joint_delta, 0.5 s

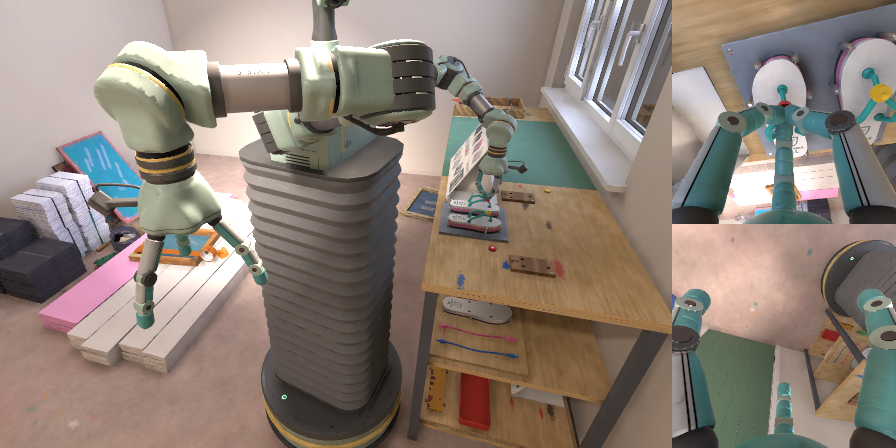R joints 112 21 72 112 31 111 -83, 164 -587 391, 0 0 -100, 0 100 0, 142, tips 0 -82 147, 71 41 147, -71 41 147. L joints 93 73 -124 101 -115 69 -49, 395 467 86, 0 -1 -100, 51 -86 1, 0, tips 0 7 144, 5 -2 143, -5 -3 143. Torso joints 434. Base. Camera 524 -843 709, -43 74 -52, 87 48 -3

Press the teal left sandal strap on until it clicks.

R498496500500499501502500 L463483502476509461512500t500500501i499500500m501500500
